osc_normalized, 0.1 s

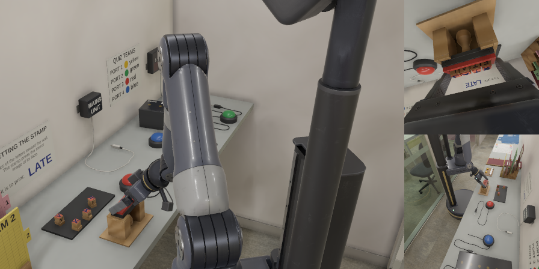R 214 -404 104, 60 -39 -70, 55 84 0, 100. Base. Camera 215 592 853, -20 -86 -48, -98 21 3

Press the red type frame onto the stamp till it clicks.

[0.000, 0.000, 0.000, 0.000, 0.000, 0.000, -1.00, 0.000, 0.000, 0.000]
